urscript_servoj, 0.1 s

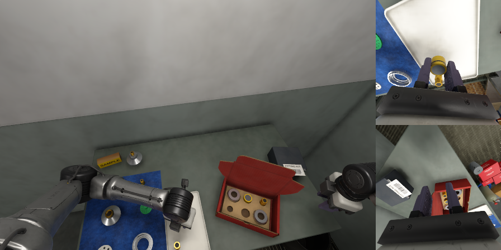R joints 79 28 -92 70 83 -80 -64, 634 -188 183, 0 0 -100, -96 -30 0, 30. L joints 28 41 -63 124 43 -97 86, 330 165 65, 0 0 -100, 30 -95 0, 29. Torso joints 441. Base. Camera 221 48 767, 52 40 -76, 61 -79 0
servoj([1.3821, 0.4925, -1.5983, 1.2279, 1.4543, -1.4039, -1.1246]) # right
rq_move(173) # right
servoj([0.4849, 0.7180, -1.0975, 2.1698, 0.7553, -1.6941, 1.5079]) # left
rq_move(175) # left
set_torso([0.441])
set_base([0.000, 0.000, 0.0000])

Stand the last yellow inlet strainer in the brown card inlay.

servoj([1.3817, 0.4931, -1.5984, 1.2290, 1.4542, -1.4036, -1.1240]) # right
servoj([0.5740, 0.6067, -1.0799, 2.1053, 0.8063, -1.7821, 1.5162]) # left
rq_move(205) # left
set_base([0.000, 0.000, 0.0002])
